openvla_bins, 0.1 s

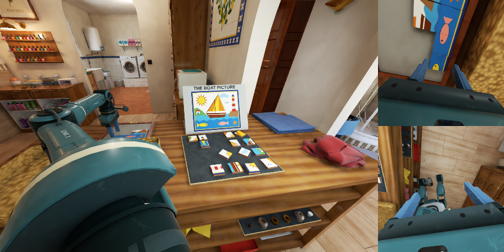R 392 85 -57, 0 87 50, 55 42 -73, 110. L -413 37 706, 0 87 50, 11 50 -86, 58. Base. Head 57 30. Camera 443, 0 -87 -50

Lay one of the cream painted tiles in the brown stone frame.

128 128 128 128 128 128 255 142 121 117 128 128 126 135 128 128 128 128 128
